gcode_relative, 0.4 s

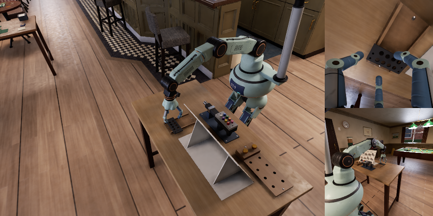R 664 70 66, 1 0 -100, 6 100 0, 79, tips 0 -48 147, 41 24 147, -41 24 146. Base. Camera 1092 913 1003, -30 -68 -67, -88 47 -8

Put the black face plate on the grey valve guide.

G91 G1 X1.2 Y-0.2 Z-4.9 A0.1 B0.3 C0.6 S79.9
